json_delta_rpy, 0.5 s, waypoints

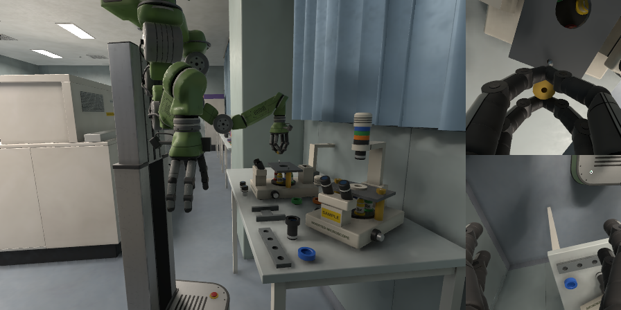R 232 -446 1007, 0 0 -100, 0 100 0, 126, tips 18 -74 147, 18 74 147, -18 74 147, -18 -74 147. L 476 292 995, 1 0 -100, -82 -57 -1, 0, tips 19 5 146, 18 -1 145, -18 -4 146, -18 3 146. Base. Camera 410 -980 1195, -14 98 -17, 99 14 -2

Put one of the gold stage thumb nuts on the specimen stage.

{"right": {"position": {"x": -0.3, "y": -0.5, "z": -0.4}, "rotation": {"roll": 0.1, "pitch": -0.1, "yaw": 0.0}}, "left": {"position": {"x": 0.2, "y": -17.5, "z": -5.9}, "rotation": {"roll": -0.2, "pitch": 0.3, "yaw": 8.9}, "thumb": {"thumb_x": 0.0, "thumb_y": -11.0, "thumb_z": -5.0}, "index": {"index_x": 0.0, "index_y": 16.0, "index_z": -8.0}, "middle": {"middle_x": 0.0, "middle_y": 16.0, "middle_z": -8.0}, "ring": {"ring_x": 0.0, "ring_y": -16.0, "ring_z": -9.0}}, "base": {"forward": -0.3, "left": 0.5, "turn_left": 0.0}}
